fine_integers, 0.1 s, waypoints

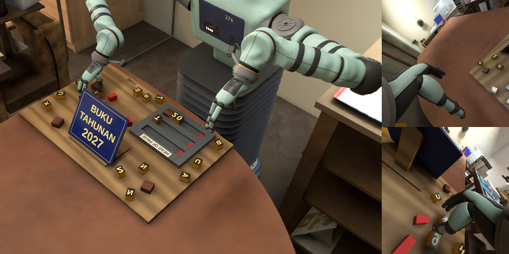R 475 -263 813, 0 1 -100, 99 -13 0, 42, tips 13 12 105, 18 67 106, 4 67 105. L 485 278 1070, 0 0 -100, -100 0 0, 81, tips 13 10 103, 18 -89 104, 3 -90 105. Base. Camera 1137 648 1771, -58 -41 -71, -64 76 9
47483,-26262,81290,-23594,-20600,-143,4219,1277,1195,10467,1772,6675,10584,400,6674,10539,48504,27781,107014,22213,-22189,-17,8060,1270,1034,10331,1783,-8905,10426,341,-8954,10524,0,0,0

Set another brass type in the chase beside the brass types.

48655,-29199,80290,-26876,-16213,-28,4349,1291,1107,10467,1770,6744,10583,395,6718,10534,48512,27835,106962,22219,-22193,-7,8060,1270,1034,10331,1783,-8905,10426,341,-8954,10525,2,58,-3
